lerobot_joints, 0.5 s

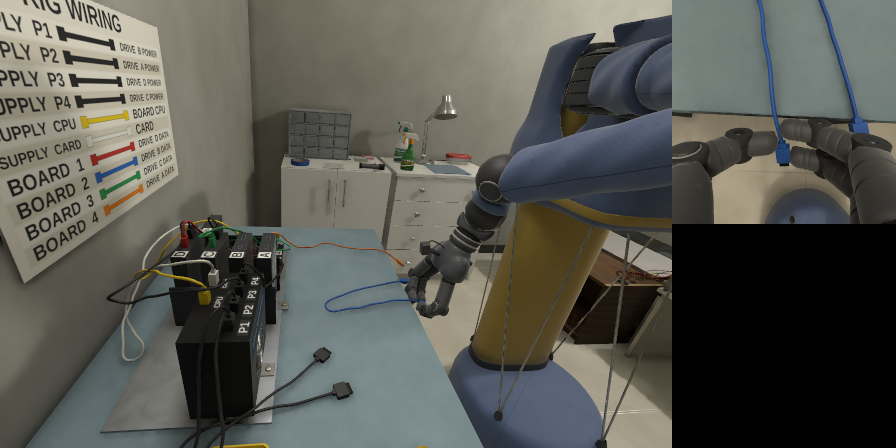R joints 93 11 125 141 46 -42 -47, 232 -640 780, -1 -38 -93, -100 -3 2, 5, tips 0 -17 158, 15 5 159, -15 16 160. Torso joints 685. Base. Camera 787 -902 1231, -91 9 -41, 7 100 7
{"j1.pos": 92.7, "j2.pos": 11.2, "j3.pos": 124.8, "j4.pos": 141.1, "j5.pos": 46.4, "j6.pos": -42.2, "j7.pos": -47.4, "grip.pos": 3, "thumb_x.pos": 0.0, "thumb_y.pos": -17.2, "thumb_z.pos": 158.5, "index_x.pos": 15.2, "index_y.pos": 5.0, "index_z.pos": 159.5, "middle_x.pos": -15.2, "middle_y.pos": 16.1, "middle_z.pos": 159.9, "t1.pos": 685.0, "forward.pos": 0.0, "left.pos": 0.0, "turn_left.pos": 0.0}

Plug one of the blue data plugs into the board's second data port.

{"j1.pos": 105.2, "j2.pos": 21.4, "j3.pos": 114.0, "j4.pos": 137.5, "j5.pos": 56.4, "j6.pos": -17.5, "j7.pos": -63.7, "grip.pos": 0, "thumb_x.pos": 0.0, "thumb_y.pos": -9.8, "thumb_z.pos": 154.5, "index_x.pos": 15.2, "index_y.pos": -0.1, "index_z.pos": 157.4, "middle_x.pos": -15.2, "middle_y.pos": 8.0, "middle_z.pos": 157.4, "t1.pos": 684.8, "forward.pos": 0.0, "left.pos": 0.0, "turn_left.pos": 0.0}
